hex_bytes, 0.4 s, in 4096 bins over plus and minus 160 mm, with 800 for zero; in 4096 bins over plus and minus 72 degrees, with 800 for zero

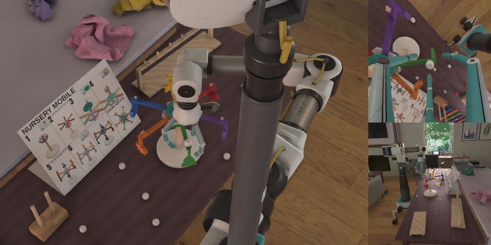R 1 1337 945, 0 100 1, -39 1 -92, 75, tips 0 -44 199, 38 22 199, -38 22 199. Base. Camera 1574, -1 79 61, 100 1 0

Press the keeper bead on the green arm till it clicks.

80180DBB8800800800923800800800800800800800800800800800800
